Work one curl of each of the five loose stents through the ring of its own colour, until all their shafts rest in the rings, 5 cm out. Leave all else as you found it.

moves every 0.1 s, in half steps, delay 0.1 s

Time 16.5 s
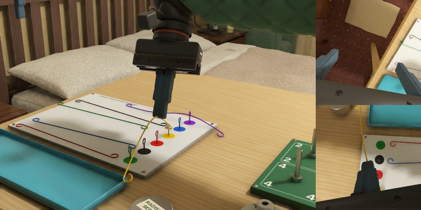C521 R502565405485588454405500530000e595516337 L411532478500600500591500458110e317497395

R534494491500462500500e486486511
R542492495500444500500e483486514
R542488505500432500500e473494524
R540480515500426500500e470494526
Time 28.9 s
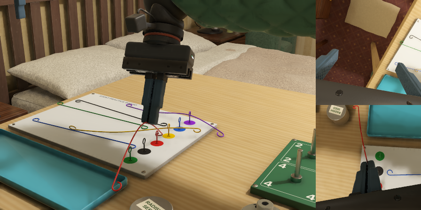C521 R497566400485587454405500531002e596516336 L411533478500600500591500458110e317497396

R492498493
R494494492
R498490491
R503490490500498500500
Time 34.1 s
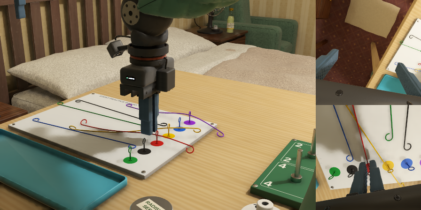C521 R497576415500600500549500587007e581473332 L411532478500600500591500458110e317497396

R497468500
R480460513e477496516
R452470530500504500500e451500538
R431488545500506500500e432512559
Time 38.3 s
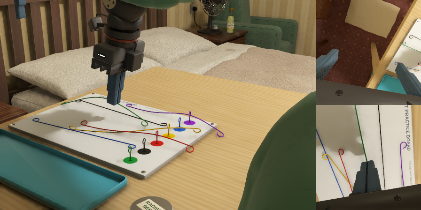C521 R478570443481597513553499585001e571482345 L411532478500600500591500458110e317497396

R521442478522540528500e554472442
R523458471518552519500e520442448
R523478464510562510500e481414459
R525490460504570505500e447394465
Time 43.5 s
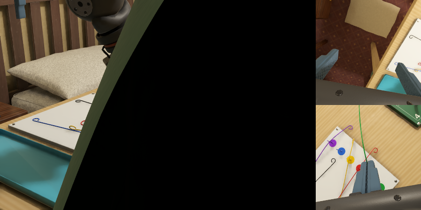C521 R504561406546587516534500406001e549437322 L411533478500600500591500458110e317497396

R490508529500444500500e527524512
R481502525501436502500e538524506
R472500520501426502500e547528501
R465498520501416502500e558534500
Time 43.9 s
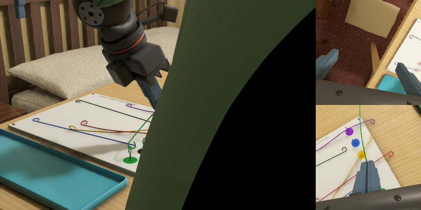C521 R502563413537588532566499425001e555440322 L411532478500600500591500458110e317497396

R461496515500410500500e563540499
R459496512500408500500e568546499
R454498506501408502500e571554503
R449498500501410502500e569560507
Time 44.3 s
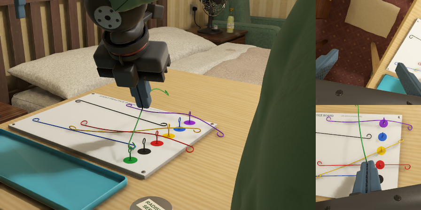C521 R494563416512588546597499477001e567445320 L411532478500600500591500458110e317497396

R448500492501412502500e564568510
R448500485501416502500e562576514
R453500479498420501500e560584518
R456500473497424500500e557590524
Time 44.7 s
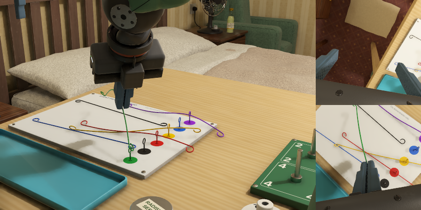C521 R483563416482588545592499538001e580456319 L411533478500600500591500458110e317497396

R466500473497436500500e545586525
R473502473496446498500
R483510478493460491500
R489520483486472483500
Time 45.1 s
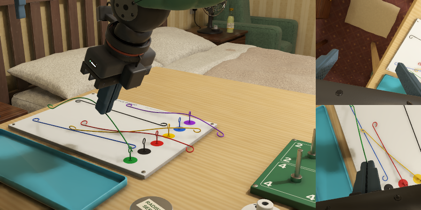C521 R476564411465589530565500576001e590471322 L412533478500600500591500458110e317497396

R494528487480486472500e451504551
R501532489477496467500e433486553
R514532482477500467500e433482545
R526530475478500469500
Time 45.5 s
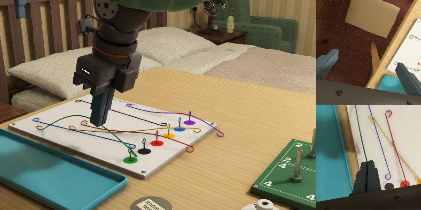C521 R475570408478596515555500584001e582471330 L411533478500600500591500458110e317497396

R538524467485500474500
R546520464488500479500
R542510467492500486500e498498501 L502496496
R533504474494500492500e503500498
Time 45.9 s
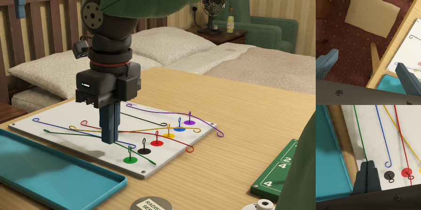C521 R481576403496600503555500584001e576468332 L411532478500600500591500458110e317497396

R519498485
hold
hold
L500496497
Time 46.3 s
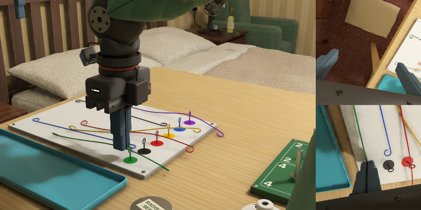C521 R486576400500600500555500584001e577466330 L411533478500600500591500458110e317497396

R502498496500500500508
hold
hold
hold
hold
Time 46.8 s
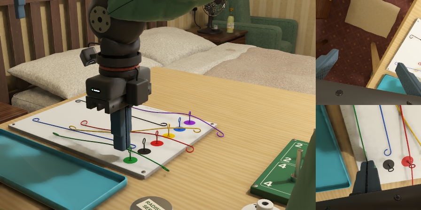C521 R486577399500600500555500584001e577466330 L411532478500600500591500458110e317497396

hold
hold
R499482498
R496462501502498499500
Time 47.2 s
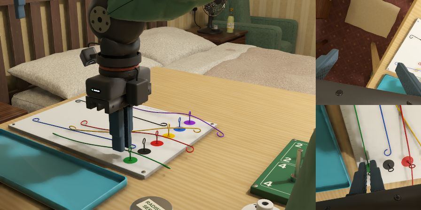C521 R486577399500600500555500584008e577466330 L411533478500600500591500458110e317497396

R470464514502494499500e473500521
R440482530500490500500e449510548
R429500533500488500500e440522560 L502498499
R443508527500490500500e451524551
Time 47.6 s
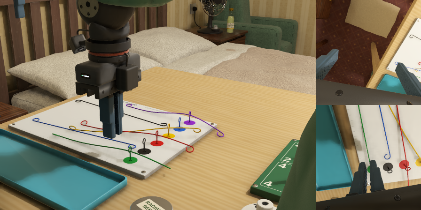C521 R480571402500600500552500586008e573465333 L411532477500600500591500458110e317497395

R470508514 L503496498
R490500503
hold
hold
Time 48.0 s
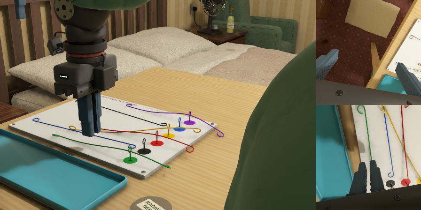C521 R472573407500600500548500588008e567467338 L411533478500600500591500458110e317497396

L500498497
hold
R500498500
R500498500
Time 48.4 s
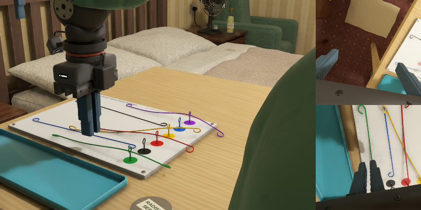C521 R472573406500600500548500588008e566467339 L411533478500600500591500458110e317497396

R502498499 L502494496
hold
hold
hold
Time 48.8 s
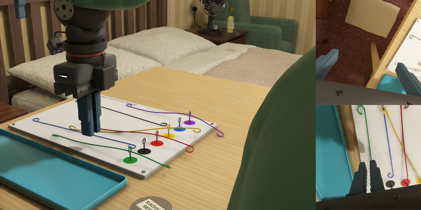C521 R472573407500600500548500588008e566467339 L411532478500600500591500458110e317497396

R501498517
R501498537500498500500
R501500556e479532532
R500504558e476532534
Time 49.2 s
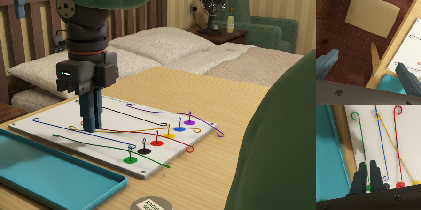C521 R472573412500600500547500588008e566468340 L411532478500600500591500458110e317497396

R499514544e479534532
R500526526e487534528
R502532509e490532523
R501526502e492526519
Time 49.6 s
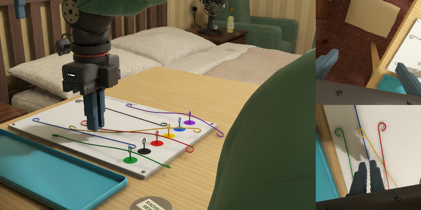C521 R472577420500600499547500588008e562473345 L411533478500600500591500458110e317497396

R500516497e494522515
R499510498e496520514
R500504497e496516511
R500502497e496516511
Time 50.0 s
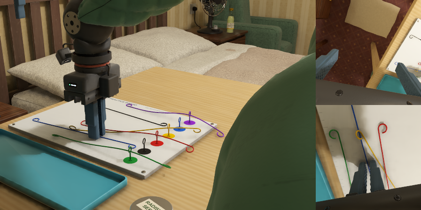C521 R472581421500600500547500588008e562475346 L411532478500600500591500458110e317497396

Re496514511
R500500497500498500497
hold
R500502497500500500500
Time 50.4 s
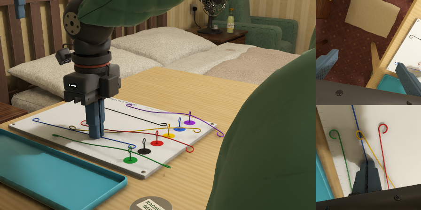C521 R472581421500600500546500589002e562475347 L411532478500600500591500458110e317497396

hold
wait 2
R501486494504500505500
R498472491506500511500
R496462485510500515500
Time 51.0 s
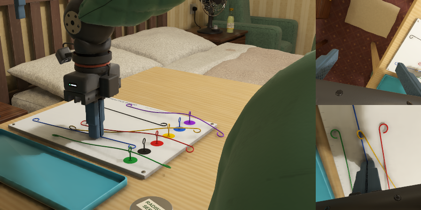C521 R472580420498600501547500588002e563475346 L411533478500600500591500458110e317497396

R494462482509500518500e535506480
R498456484513500526500e552512472
R504446492516502530500e570520463
R521436504521512537500e586524450
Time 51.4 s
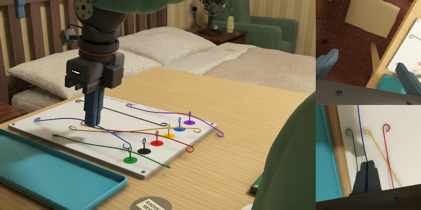C521 R471572418483598509547500588002e572474340 L411532478500600500591500458110e317497396

R534436514524526537500e581520444
R548446528522542531500e556498448
R557460539517556522500e522470460
R567478549510572510500e481442476
